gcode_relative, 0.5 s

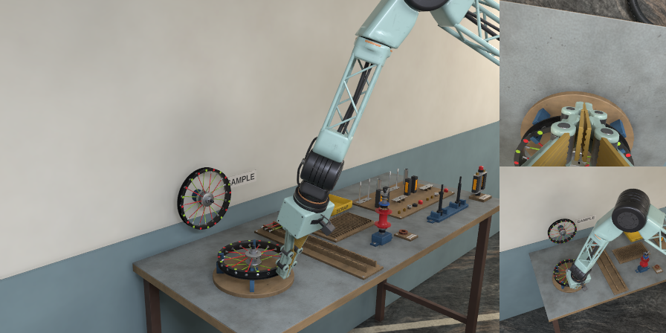R 866 64 73, 28 -23 -93, 64 77 0, 0. Base. Camera 802 1319 733, 12 -95 -28, -99 -12 0

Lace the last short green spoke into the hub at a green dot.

G91 G1 X0.0 Y-68.7 Z45.2 A-3.0 B-3.3 C-13.1 S15.0
